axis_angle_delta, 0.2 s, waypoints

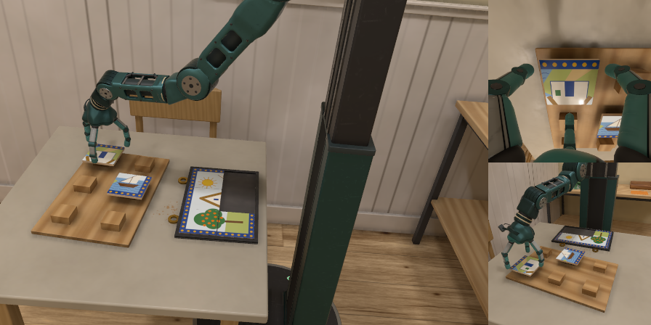R 575 -142 820, 0 0 -100, -84 55 0, 124, tips 0 -71 152, 61 35 153, -61 35 152. Base. Camera 112 1017 1599, 2 -83 -56, -100 -7 7

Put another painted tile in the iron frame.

position: 0.0 0.0 -0.5; gripper: 12.5; thumb: 0.0 0.0 0.0; index: 0.1 0.0 0.0; middle: 0.0 -0.1 0.0
base: 0.0 0.0 0.0
